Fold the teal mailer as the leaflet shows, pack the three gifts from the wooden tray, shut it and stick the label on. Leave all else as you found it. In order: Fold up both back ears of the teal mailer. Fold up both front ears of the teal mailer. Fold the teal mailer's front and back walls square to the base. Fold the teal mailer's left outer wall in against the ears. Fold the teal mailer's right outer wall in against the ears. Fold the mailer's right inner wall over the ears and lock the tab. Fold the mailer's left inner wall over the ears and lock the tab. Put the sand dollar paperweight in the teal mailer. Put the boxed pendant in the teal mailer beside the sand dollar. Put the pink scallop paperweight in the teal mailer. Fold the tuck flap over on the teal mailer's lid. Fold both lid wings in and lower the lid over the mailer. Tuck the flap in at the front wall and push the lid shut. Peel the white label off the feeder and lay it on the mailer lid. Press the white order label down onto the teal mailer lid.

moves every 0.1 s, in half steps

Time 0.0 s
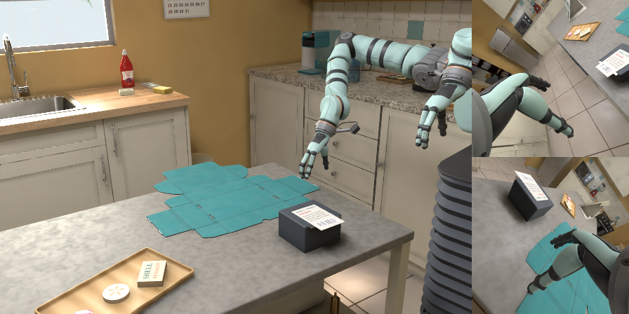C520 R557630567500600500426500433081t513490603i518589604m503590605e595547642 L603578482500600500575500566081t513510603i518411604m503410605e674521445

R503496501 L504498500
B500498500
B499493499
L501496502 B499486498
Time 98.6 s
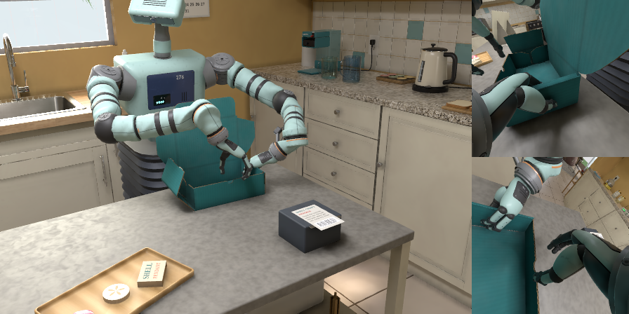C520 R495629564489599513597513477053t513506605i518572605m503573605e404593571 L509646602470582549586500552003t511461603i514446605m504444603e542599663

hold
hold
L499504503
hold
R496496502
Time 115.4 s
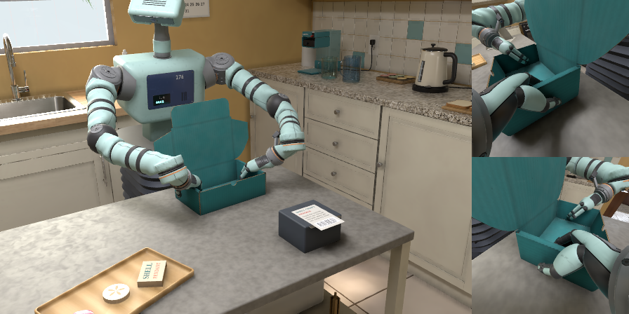C520 R457646565463582545581504559021t515523604i517557605m504555604e398602572 L507648598474583550589500545003t520462604i517447605m504447602e536601656

R504504507489488514500i501502500
R504504507486484521500
R505504506484482522500t499499500
R505504506486482521500m500501500
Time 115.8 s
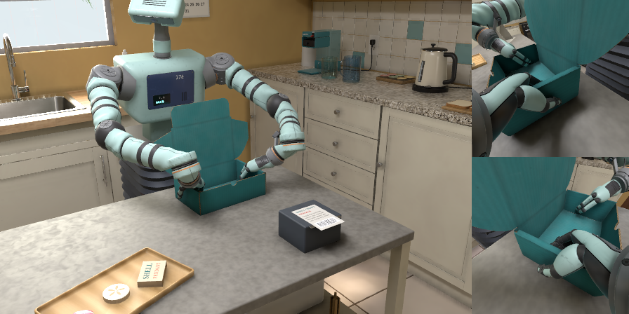C520 R458647565448579532572520566025t513521605i518558605m504558605e405599573 L507648598474583550589501545003t520462604i517447605m504447602e536601656

R505504506488482520500
R506504508488486517500m500500501
R506504508490490512500t499501500i500495500m500495500 Lt504467478i500523489m501503499
Rt499502500
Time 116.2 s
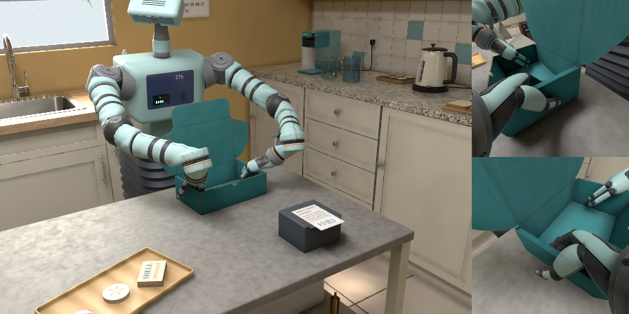C520 R457648565438576520563533570029t514516605i518558605m503558606e410596574 L507648598474583550589500545003t520463604i517447605m504447602e536601656

R505502511500496504500t499502500i500495500m500494500
Rt499502500i500497500m500500499 Lm500501500
Rt500518497i499491497m500496498
Rt502533490i499483493m500491496 L496504502
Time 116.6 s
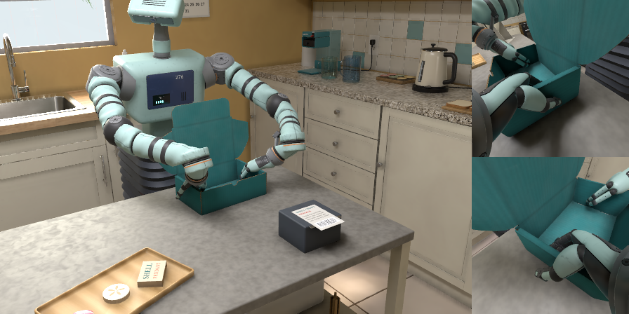C520 R458648565438576520563533570026t514515604i518553605m503554605e410596574 L507648598474583550589500545003t520463604i516447605m505447602e536601656

Rt503540484i499477489m500488495
Rt502532486
Rt501521491m501489495
Ri499479490
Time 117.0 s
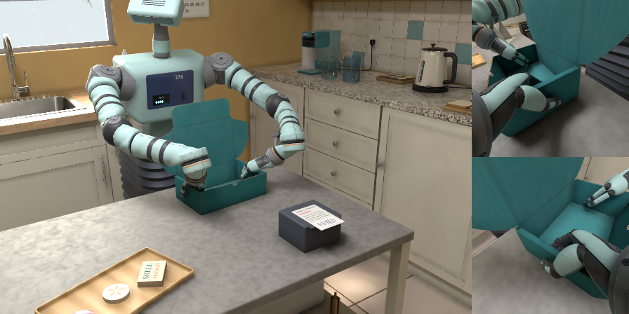C520 R458647565439577522565531570008t515532600i518551605m503553604e410597574 L507648598474583550589500545003t520463604i516447604m505447602e536601656

hold
hold
R505502509500496504500
R505502509503500501500
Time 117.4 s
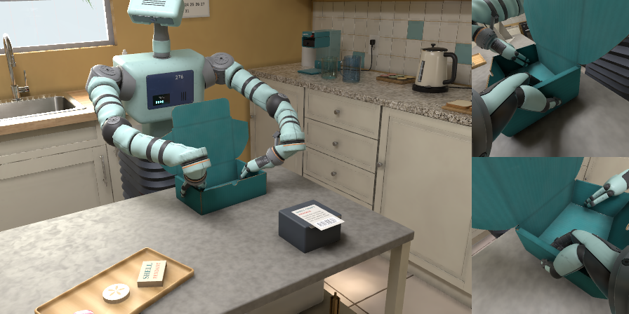C520 R458647565441577523565530569007t515532600i519551605m504552604e409597574 L507648598474583550589500545003t520463604i516447604m505447602e536601656

R502500508505504497500
R501500506508508494500
R500500504511510490500t502523488i498483491m500494497
R496498502512510487500
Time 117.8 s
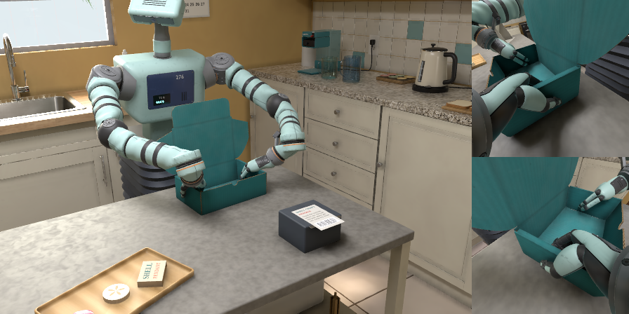C520 R458647565448580531572521566005t515530601i518547603m504548603e405599573 L507648598474583550589500545003t520462604i516447605m505447603e536601656

R496498502511512486500t503529485i498482492m500492498
R496496502512514485500i498480491m500491498
R496496502512514485500
R496498500512514485500
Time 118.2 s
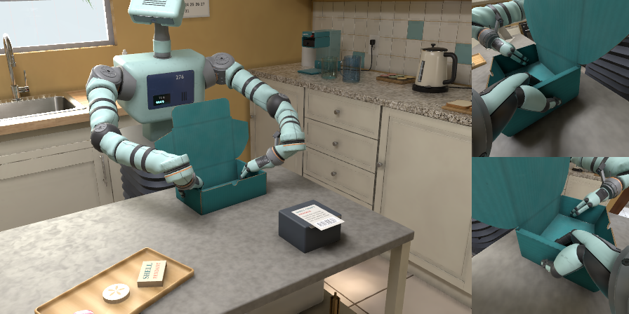C520 R458647565461582542580507560004t514532601i518548605m503548605e400602573 L507648598474583550589500545003t520462604i516447604m505447603e536601656

R496498500512514483500
R496496500512514483500
R494498501512514485500
R496498500512514485500
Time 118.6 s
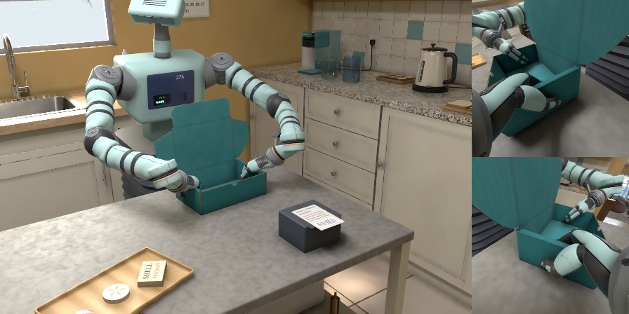C520 R458647565475582551585493553003t513531601i517547605m503548605e394605573 L507648598474583550589500545003t520462604i516447605m505447603e536601656

R495498498511514486500
R495498498512514487500
R495500498t505530483
hold
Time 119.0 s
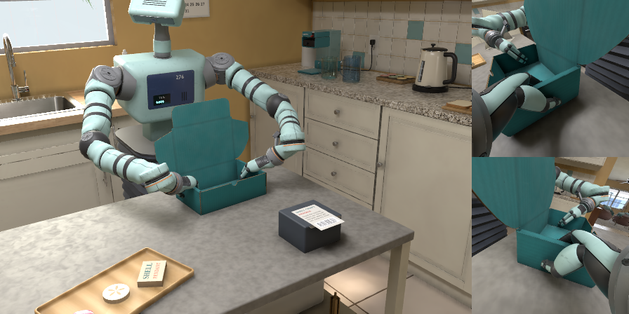C520 R458646565485582556587484547003t513531602i517546605m503547605e390608574 L507648598474583550589500545003t520462604i516447605m505447603e536601656

hold
R499500503503498505500
R499500503497494513500
R502500504494490514500
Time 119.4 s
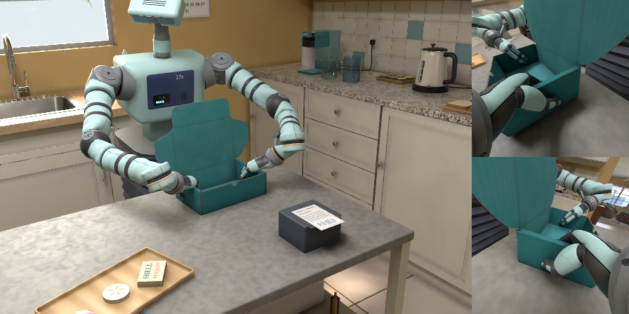C520 R457646565480582554586488549003t513532601i517548605m503548605e392606574 L507648598474583550589500545003t520462604i516447605m505447603e536601656

R503500505493488517500t506527484i499479489m501490495
R504500507494488519500
R504498507495488516500
R503498505496492511500
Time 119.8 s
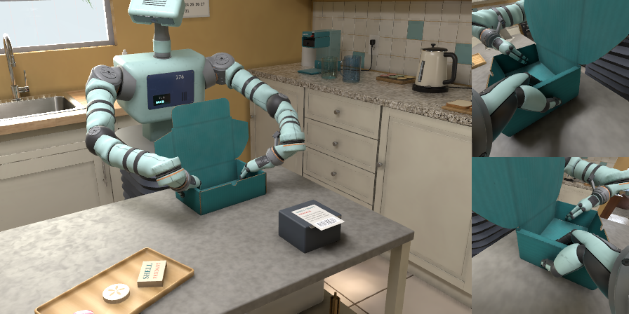C520 R458647565467582546582501557003t514532602i517548605m504548605e397603573 L507648598475583550589500545003t520462604i516447604m505447603e536601656

hold
hold
R499502503t505526486i499482491m499492496 Lt503467478i501522490m500503499
R499506503t504522489i499484493m499493497
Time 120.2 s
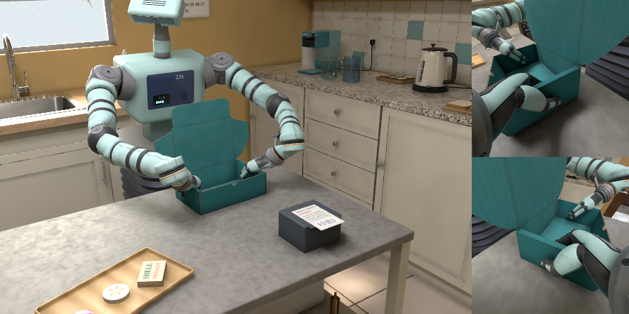C520 R458647565465582546581502558003t514532602i518547605m504548605e398603573 L507648598475583550589500545003t520462604i515447604m505447603e536601656

R499508503t503519491i499487494m500495498
R499512503t503518492i497489495m500496498 Li503519492
R497514504t502516493i497490496m500497499
R497518504t499513495i499488495m500495497
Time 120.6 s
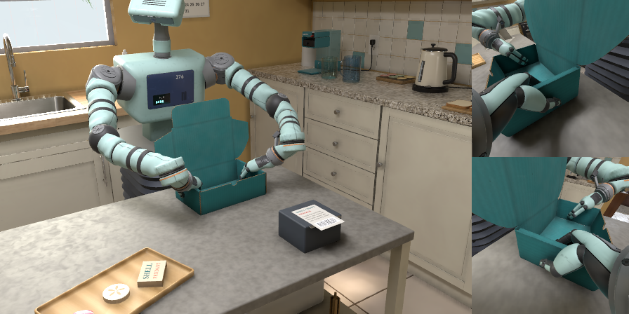C520 R458647565465582545581502558004t516531602i517547605m503548605e399603573 L507648598474582551589500545003t519462604i515447604m505447603e536601656

Ri500489495 Li502521491m499503499
Rt499512496m501495498
hold
Ri498491496m500496499 Li500523490
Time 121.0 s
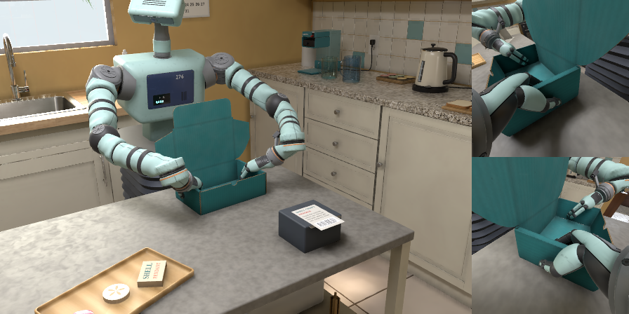C520 R458648565466583545581502558005t516529603i518546604m504547604e399603573 L507648598474582550589500545003t519462604i518447605m504447603e536601656

Rt499512496
hold
R496512504 L497504504i499524489
R497506513503502501500 L499498507503496501500
R499498521503504501500 L502492513504494503500
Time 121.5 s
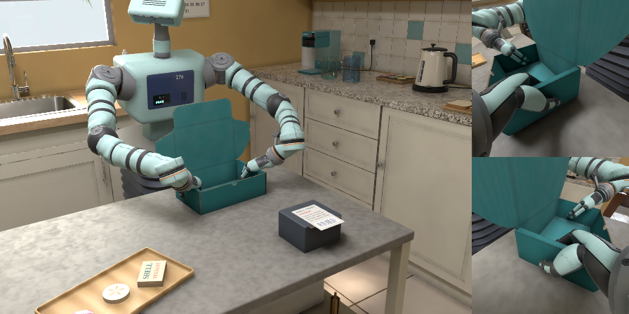C520 R458648566467583545582502557005t515528603i517545604m503546604e397603573 L507647599474582550589500546003t519462604i515447605m504447603e537601657

R501492524503506501500 L504488516504492503500i502521491
R501484529504506498500 L504482516503492501500
R501480529504506498500 L503480514501492502500
R502480526504506498500 L500482513499492503500i504519492
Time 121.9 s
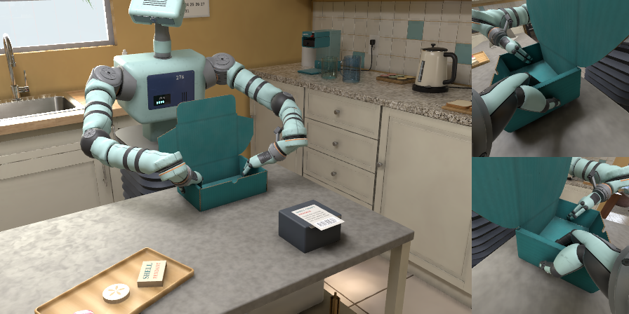C520 R459645571469582548584501554005t514528603i517545604m503546604e392605573 L509645602472582550587500550003t517463604i514447604m503446603e541600661

R502486517t501514495i500493497m501498498 L499488507500492500500
Rt501515495m500499499 Li502521491
Ri500494498m500499499 Li499523489m500504498
hold
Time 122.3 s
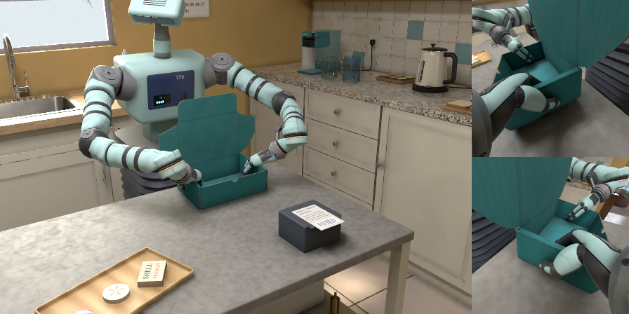C520 R459644572470582549585500553005t514527603i517544604m503545603e391605573 L509644602471582550586499551003t518463604i516447605m504446603e542600663

Rt502515495 L496496500498498501500t505466477i501521490 B500499500
Ri500494497 B504493500
Li498524488 B510482500
Li494526486 B516469501
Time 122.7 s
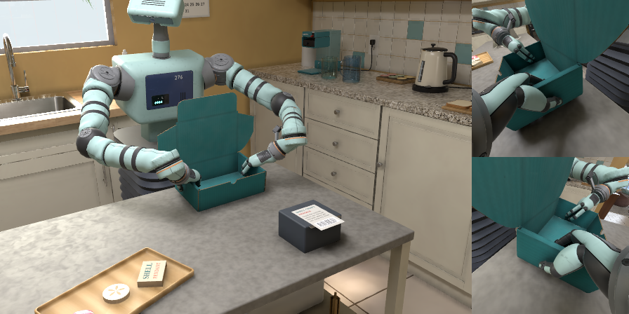C520 R457643568469582548585501553005t515527603i517544604m503546603e389605569 L507644598470582549586500552003t522463604i521448605m503447603e540600659

B521458501
Rm500499500 Li498524488m501504499 B524452501
Li499523489 B526449501
Li500522490 B526450501
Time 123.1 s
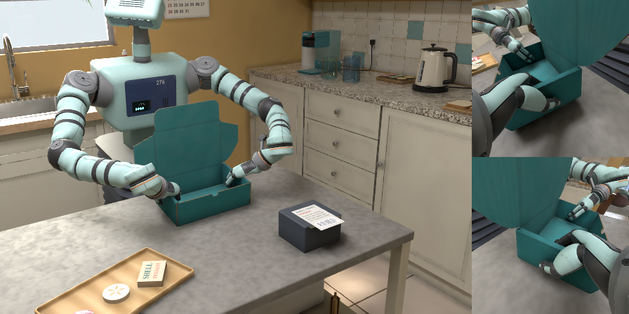C520 R443644546469582549585500553005t515527603i517544604m503545604e377605550 L493644577471582550586499552003t519463604i516447605m504446603e528600640

Rt502516494 B523455501
R505494509 B518463500
B513474500
B507487500
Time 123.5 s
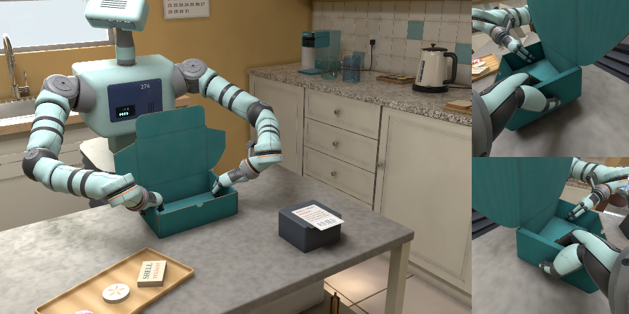C520 R435644532470582549585499553005t515527603i517544604m503545604e368605534 L485644563471581550586499552003t519463604i517447605m504446603e519600625

hold
Rt503516494
hold
hold
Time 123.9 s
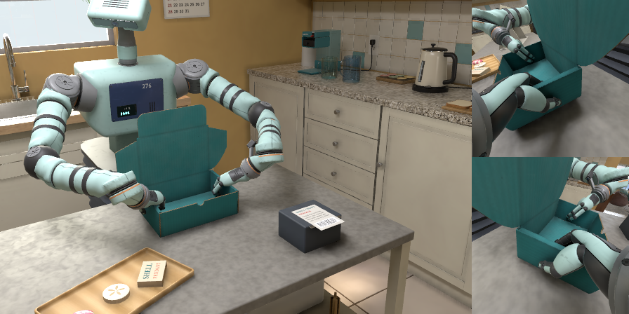C520 R436644533469582548585500553005t515527603i517544604m503545604e367605533 L486644564470582550586500552003t519463604i517447605m504446603e518600624

L493496495
hold
hold
hold
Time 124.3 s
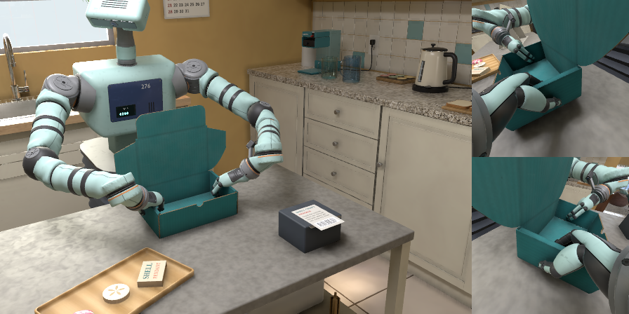C520 R435644532469582549585500553005t515527603i517544604m503545604e367605533 L485644563471582550586499552003t519463604i517447605m504446603e518600624

R505500509t503520492i499492496m500498499 L498500505
R505506509t504530484i499484492m501494497 L499506507498496501500
R506510508500502500500t505532483i499483491 L501508506
R507510510t503525489i500487494m500495498 L501508506498496501500t503473485i500517493m500503499
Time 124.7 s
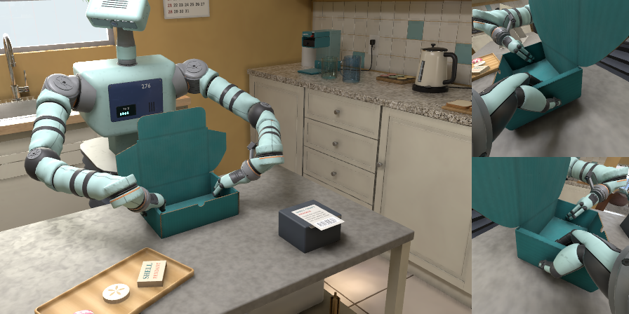C520 R436646533469582549585500553004t516528603i517544604m504545603e368606534 L486646565470582549585500552003t518463604i517447605m504446603e518601625

Rt501509497i500496498m500499499 L500504504t501490496i500506498m500501500
Rt500499500i500501500m500501500 Lt501500500i500499500m500499500
Rt500498500i500502500m500502500 Lt501501500i500498500
Rt500498500i500502500m499503500 Lt501500499i500498500m500498500
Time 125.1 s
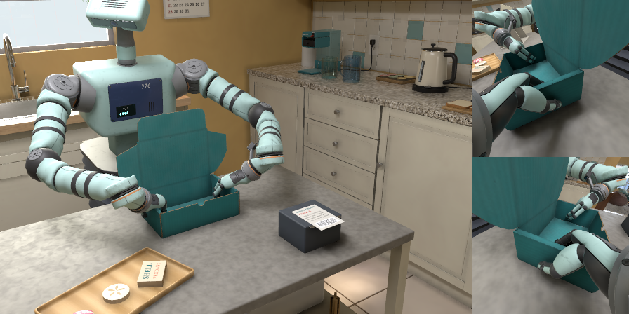C520 R437647534470582549585500553009t515525604i517546604m504546603e368607534 L486647565470582548585500553009t518467605i517446605m504445603e519602626

Rt500499500i500503500m499503501 Lt501500499i500497500m500497500
Rt500497499i500504500m500504500 Lt500505499i500495500m500494501
Rm500503500 Lt498512499
Rt500498500 Lt496512499i500498500m499497501
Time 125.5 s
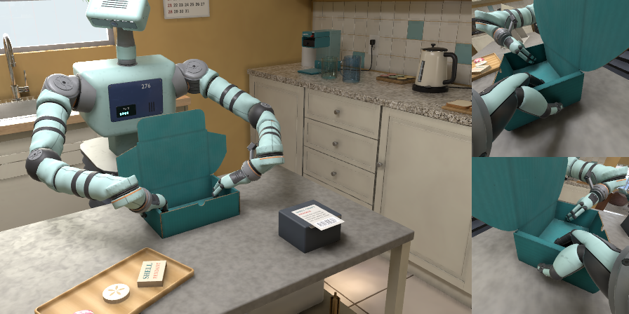C520 R437647534470582549585500553015t515522603i517550604m503550604e368607534 L486647565469582548584500553021t517474604i517441605m504440604e519602626

Rt499500501i500504501m500505501 Lt496507500i500501500m499500501
R500494500497500499500t498498501i500508501m500508501 L501494502500500500500t497506500i501498500m499497501
R506474490494500496500t498496501i500509501m500509501 L507472492494500496500m500498501
R510450479487500493500i500507501 L515444481487500491500m500499500
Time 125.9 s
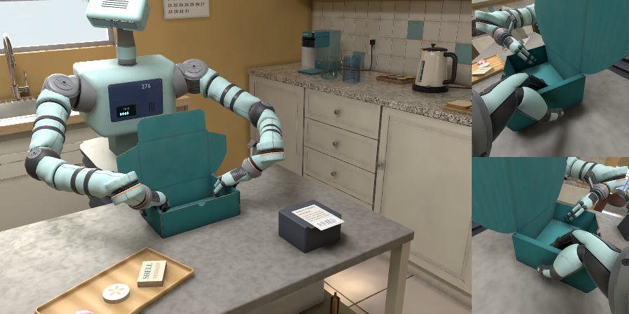C520 R438643532471584546585500553026t514519604i517558605m503559605e368606534 L488643563471584545585501553030t514481604i518440605m503438605e519601626

R509428473480500488500 L523418479478498487500m500501500
R506416468474500484500t499498500i501503500m500503500 L530404485472496480500t499499500i500502500m500502500
R494408467471502483500t499493500i501508500m500508500 L533396499471492479500t500497500i500501500m500501500
R480408465470504481500t500488500i500513500m500513500 L535392516471486479500t500487498i499507499m500503499
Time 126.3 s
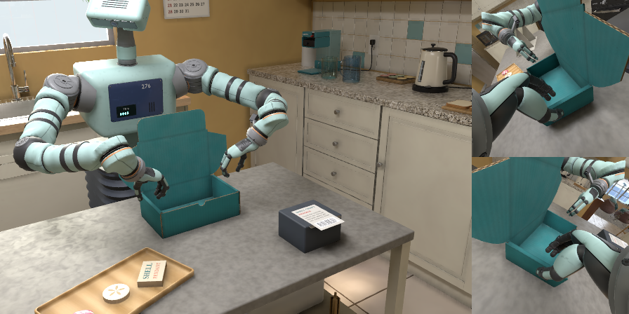C520 R438625524482594528586501552038t513515604i518564605m503565605e364597530 L495622560483595525582500558027t513480604i518441605m503439605e526590631

R467412465473504482500t500483500i500517500m500516500 L537392533477478480500t500499500i499500500m500501500
R455414464475506486500t500486500i500513500m500513500 L537394546483472484500t500491498i500506499m500504499
R445418463479508490500 L539396554487470487500t500506501i500498501m500501501
R438422462485508492500 L538398557487468488500
